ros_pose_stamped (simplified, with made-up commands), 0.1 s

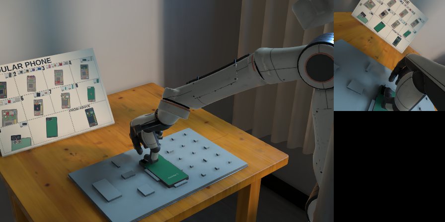R 568 301 775, 6 1 -100, 98 18 6, 9, tips 24 45 155, 25 89 157, 9 62 105, -14 57 94, -30 55 84. Camera -494 671 1511, 82 -35 -45, -39 -92 0
pose: {position: {x: 0.5676, y: 0.3014, z: 0.7748}, orientation: {x: 0.641, y: 0.767, z: 0.022, w: 0.021}}
gripper: {position: 0.0092}
thumb: {thumb_x: 0.0239, thumb_y: 0.0447, thumb_z: 0.1545}
index: {index_x: 0.0249, index_y: 0.0886, index_z: 0.1568}
middle: {middle_x: 0.0092, middle_y: 0.0619, middle_z: 0.1048}
ring: {ring_x: -0.0140, ring_y: 0.0570, ring_z: 0.0937}
little: {little_x: -0.0303, little_y: 0.0555, little_z: 0.0844}

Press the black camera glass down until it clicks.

pose: {position: {x: 0.5670, y: 0.3011, z: 0.7690}, orientation: {x: 0.641, y: 0.767, z: 0.022, w: 0.021}}
gripper: {position: 0.0095}
thumb: {thumb_x: 0.0238, thumb_y: 0.0445, thumb_z: 0.1548}
index: {index_x: 0.0246, index_y: 0.0889, index_z: 0.1567}
middle: {middle_x: 0.0091, middle_y: 0.0620, middle_z: 0.1051}
ring: {ring_x: -0.0141, ring_y: 0.0577, ring_z: 0.0933}
little: {little_x: -0.0299, little_y: 0.0557, little_z: 0.0843}
